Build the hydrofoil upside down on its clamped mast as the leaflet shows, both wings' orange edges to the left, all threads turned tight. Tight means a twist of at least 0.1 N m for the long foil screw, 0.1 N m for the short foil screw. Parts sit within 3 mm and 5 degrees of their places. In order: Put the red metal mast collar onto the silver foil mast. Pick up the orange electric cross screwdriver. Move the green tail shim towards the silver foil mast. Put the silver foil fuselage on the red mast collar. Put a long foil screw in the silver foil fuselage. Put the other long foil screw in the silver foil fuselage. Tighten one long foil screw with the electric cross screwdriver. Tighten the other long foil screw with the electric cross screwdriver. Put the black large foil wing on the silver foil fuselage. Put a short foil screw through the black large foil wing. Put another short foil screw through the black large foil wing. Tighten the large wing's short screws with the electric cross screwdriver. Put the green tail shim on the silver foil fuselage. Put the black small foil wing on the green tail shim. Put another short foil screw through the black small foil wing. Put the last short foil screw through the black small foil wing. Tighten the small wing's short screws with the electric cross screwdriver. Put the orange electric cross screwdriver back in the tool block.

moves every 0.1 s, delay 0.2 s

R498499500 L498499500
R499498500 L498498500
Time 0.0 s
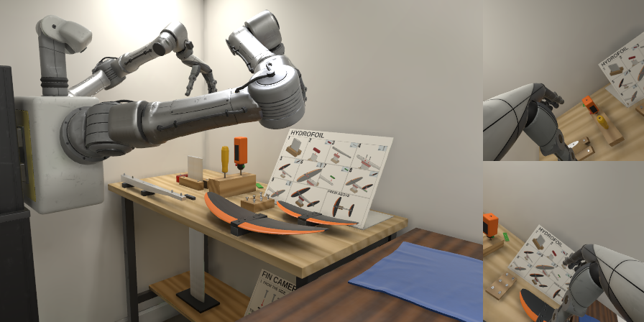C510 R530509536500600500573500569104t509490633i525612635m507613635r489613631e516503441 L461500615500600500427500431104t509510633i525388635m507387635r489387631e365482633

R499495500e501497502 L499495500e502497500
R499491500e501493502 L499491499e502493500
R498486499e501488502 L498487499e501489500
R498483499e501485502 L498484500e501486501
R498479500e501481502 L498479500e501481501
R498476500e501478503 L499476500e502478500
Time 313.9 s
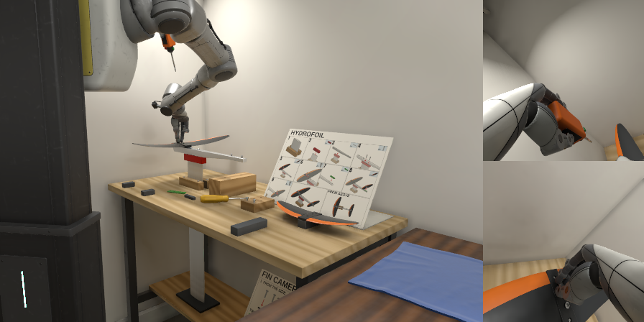C510 R428551672500600505510495599003t517540635i526559636m507558636r489544569e480475577 L421439655515592537446539425036t514476634i526424635m507423635r488430632e321383576

Rt500499500i500499500m500499500 Lt505463486
Ri500501500m500501500 Lt505463486r500499500
Lt505463487
Rt500499500i500502500m500502500 Lt505463487
Ri500502500m500502500 Lt505463486r500501500
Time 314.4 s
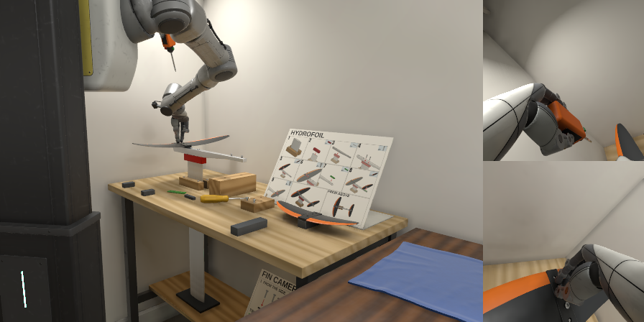C510 R428551672500600505510495599005t516538635i526560636m507559636r489544569e480475577 L421439655515592537446539425036t514476634i526424635m507423635r488429632e321383576

Rt499495500i500505500m500505500 Lt505463486
Rt499493500i500508500m500508500r500500501 Lt505463486
Ri500507500m500508500 Lt505463487r500499500
Rt500498500r500500502 Lt505463487
Rr500500501 Lt505463486
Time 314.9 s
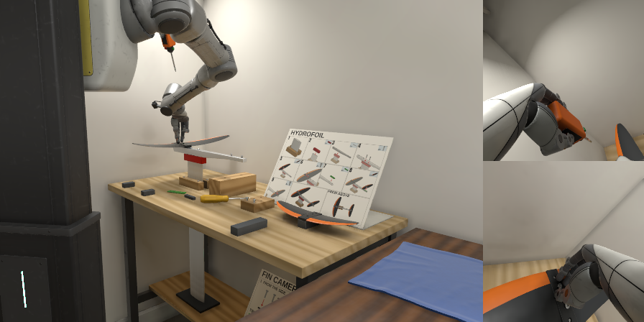C510 R428551672500600505510495599020t515532635i526568636m507568636r489544570e480475577 L421439655515592537446539425036t514476634i526424635m507423635r488429633e321383576

Lt505463486r500502500
Lt504463487m499515495r501505498
Lt505463487r500501500
R500492497 Lt505463486m499516494r500498500
R501481494 Lt505463486
R504474482500502500500e516481500 L501505499499500501500t505463486r500499500
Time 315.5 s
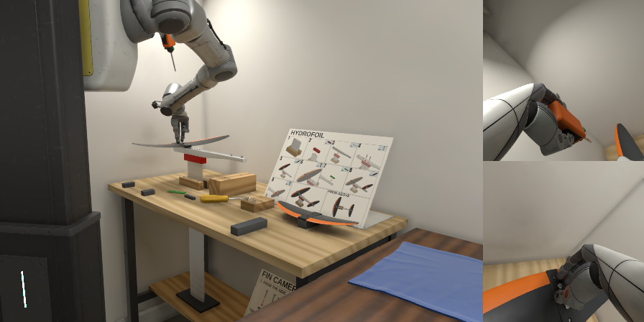C510 R428551671500600505510495599022t515532635i526569636m507570636r489544571e481475577 L421439655515592537446539425036t514476634i526424635m507423635r488430632e321383576

R508474464500505500500e529483493 L504518501497501502500t505463487r500503499
R512480448499506500500e537488487 L509534504494501503500t505463487
R514487439498507500500e538493483 L513549508491501504500t505463486r500502500
R515496436498507500500e535497482 L515560510490501504500t505463486
R515502436498508500500 L515565511489502505500t505463486r500499500
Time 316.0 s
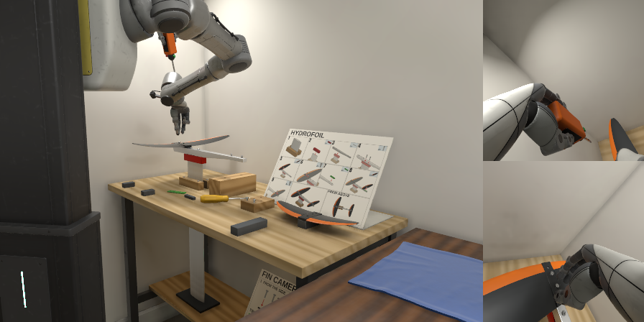C510 R431540656501600506516494598022t515532635i526569636m507570636r489544571e493468574 L423449656512594531444532423036t514476634i526424635m507423635r488430632e325385579

R513516442497508500500 L514566511489502505500t505463486r500497501
R510535453497508500500e510525486 L514565511489502505500t505463486r500498500e541533519
R507552464497508499500e500534489 L513563510490501505500t505463487r500501500e542536516
R505559470498508500500e495539489 L513560510490501504500t504463487m499515495r501505498e540540515
R505558473499507500500e494540488 L511551508492501503500t505463487r500503499e531542514
